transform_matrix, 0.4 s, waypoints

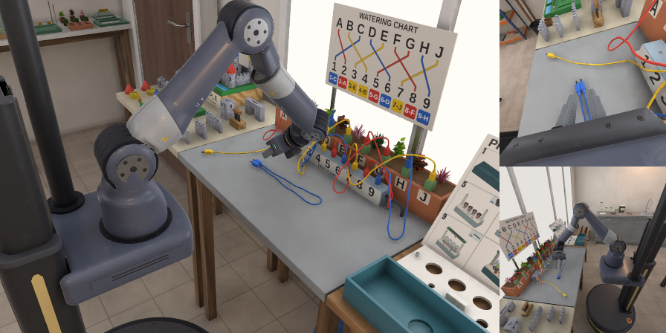R 523 109 886, -8 72 -69, 99 10 -1, 26. Base. Camera -159 -787 1532, 48 70 -53, 83 -55 1
matrix: -0.065 0.995 -0.078 0.523 0.692 0.101 0.715 0.109 0.719 -0.008 -0.695 0.886; gripper: 0.026
base: 0.000 0.000 0.000

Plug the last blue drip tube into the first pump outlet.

matrix: -0.074 0.993 -0.091 0.529 0.691 0.117 0.713 0.129 0.719 -0.010 -0.695 0.847
